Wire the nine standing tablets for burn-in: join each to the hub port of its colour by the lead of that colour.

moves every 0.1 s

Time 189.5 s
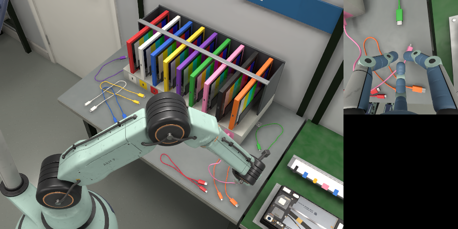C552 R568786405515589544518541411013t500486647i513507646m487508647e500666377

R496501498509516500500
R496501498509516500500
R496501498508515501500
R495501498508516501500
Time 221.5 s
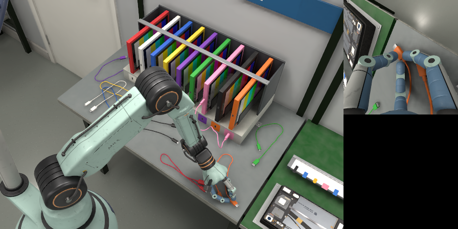C552 R554798387554568450450573546012t500486646i512505646m488507646e493674407

Ri500505501
hold
hold
Ri501505501
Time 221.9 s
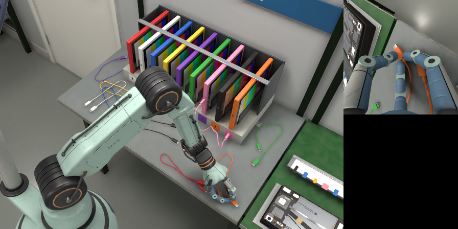C552 R554798387554568450450573546012t500486646i512506646m487507647e493673407

Rt500501500i500504501m502500500
Rt500504501i500502501m505498500
R499502501t500504500i500501500
R499503501t500505500m505497500
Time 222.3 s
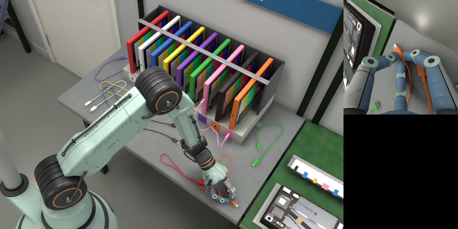C552 R554798387554568450450573546007t500489647i513505646m491505647e493674407

R499503501t500506500m505497500
Rt500505500m505497500
R499502500t500505500m506497500
Rt500507499m507497499
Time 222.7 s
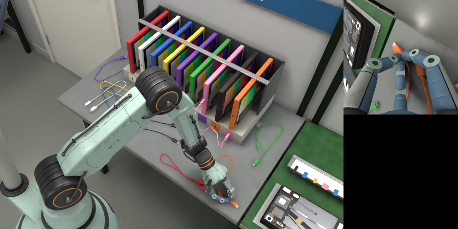C552 R554798387554568450450573546001t500494647i513503646m495502648e494674407

Rt500505499
Rt500508495i492499497m510495493
Rt500508495i491499497m511494493
hold
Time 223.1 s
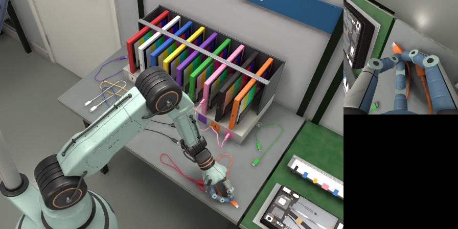C552 R554798387554568450450573546000t500495647i511503645m495503648e494674407

hold
hold
hold
hold
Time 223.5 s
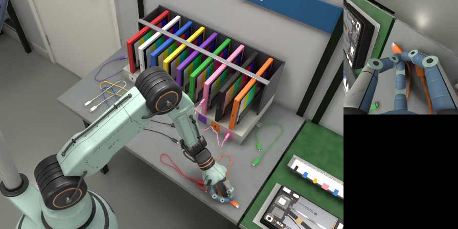C552 R554798387554568450450573546000t500495647i511502645m495502648e494674407

hold
hold
hold
R500500500t500509496
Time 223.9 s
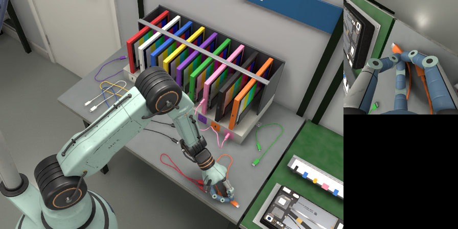C552 R554798387554568450450573546000t500494647i510503645m495503648e493674407

R500497500
R500492500
R500487500
R500482500t500508496i493497497m511491493
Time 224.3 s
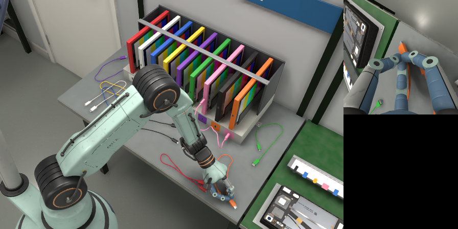C552 R554794387554568450450573546000t500495647i509504645m496505648e492671406

R500482500t500509495i492497496m512490492
R500488500t500510494i491496495m513489490
Rt500511494i490496495m515488490
Rt500512494i489495494m516488489
Rt500509495i492497496m511490491
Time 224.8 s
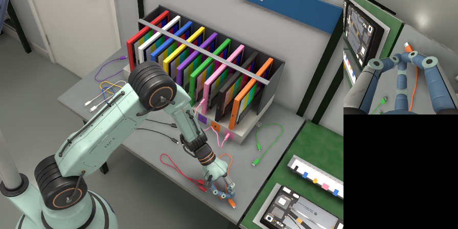C552 R554790387554568450450573546000t500496647i509503645m497506648e490667405

R500499501t500504497i496500499m506494495
R498493502500503499500t500500498i498501500m502496496
R496488504500506498500t500494499i502503501m495500498
R495489507501509498500t500490500i504504501m491503499
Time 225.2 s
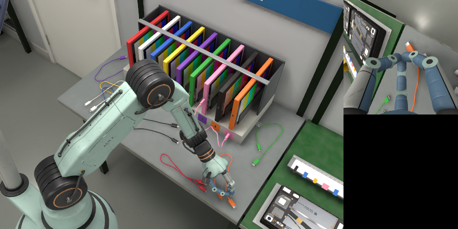C552 R552787388552567447454574549002t500492646i510505646m494506647e488666405

R493493510501513499500t500491500
R492496511501515500500
R492499512501516501500t500498500
R492500511501516501500m499500500
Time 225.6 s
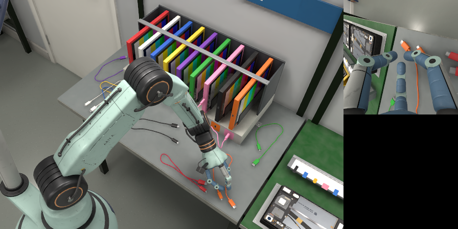C552 R549785393539568438467573559015t500484646i513508647m487509647e487667409

R491501512501515501500
R491501512501515501500t500501500m500499500
R491502512502514502500
R491504511500511502500
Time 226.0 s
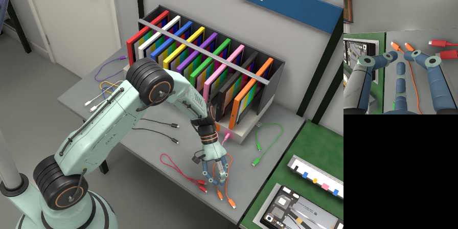C552 R544786398524570432479572566014t500485646i513508647m487508647e488671412

R492507509498507501500
R495515505498504500500
R499520500
R500519498
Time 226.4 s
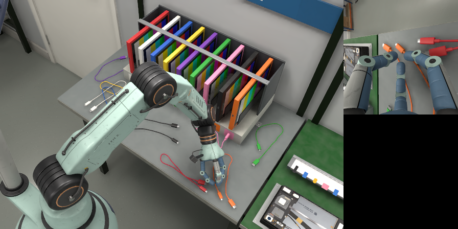C552 R542792399520568430482573566014t500485646i513508647m487508647e490677415

R501513499
R500507500
hold
hold
hold
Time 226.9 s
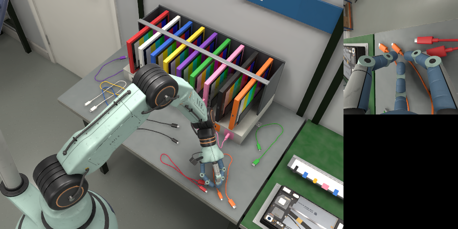C552 R542795399520568430482573566014t500485646i513508647m487508647e491680416

Rt500496500
hold
hold
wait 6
R501500498500499500500
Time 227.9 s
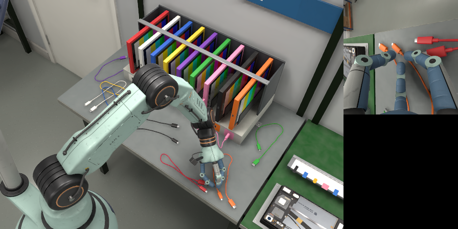C552 R542795399520568430482573566017t500481646i513508647m487508647e491679416

R501501496500497500500
R501501495500496500500
R501500495500496500500
R501500495500496500500
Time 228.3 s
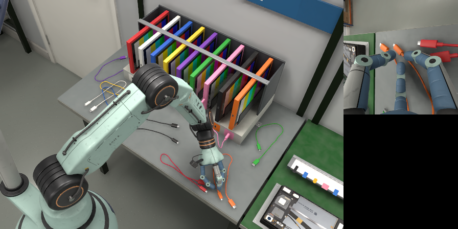C552 R543795397524568431478573565017t500481646i513508647m487508647e491678415

R501501494
R501502494
R502502495
R502503496
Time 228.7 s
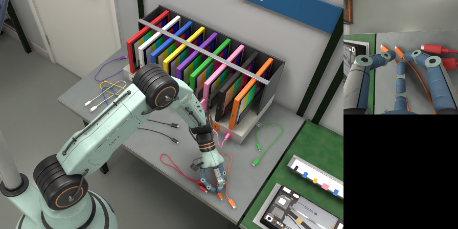C552 R544796395525568431477573564017t500481646i513508647m487508647e491678414

R502503497
R501503498
R500503499
R500503500
